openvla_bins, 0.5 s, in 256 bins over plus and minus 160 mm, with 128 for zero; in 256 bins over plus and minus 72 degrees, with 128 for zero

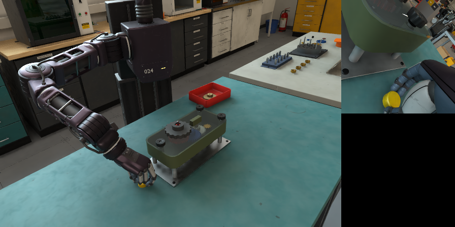R -80 188 682, 7 86 50, 98 5 -21, 24, tips 13 21 104, 20 57 105, 5 58 105, -8 34 56, -18 33 50. Camera 518, -6 -86 -51

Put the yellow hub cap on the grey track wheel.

128 129 129 128 128 128 18 129 135 126 127 124 127 128 124 127 128 128 127 128 128 126
